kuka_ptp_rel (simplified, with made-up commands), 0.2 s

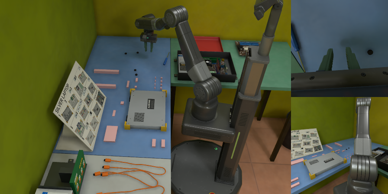R joints 39 49 60 0 71 52, 498 -439 64, -1 0 -100, 100 -1 -1, 29. Torso joints 373. Base. Camera 95 1314 1151, 18 -74 -65, -97 -24 0

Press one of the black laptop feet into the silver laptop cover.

PTP_REL {A1 -1.22, A2 5.40, A3 -10.31, A4 0.01, A5 4.90, A6 1.20}
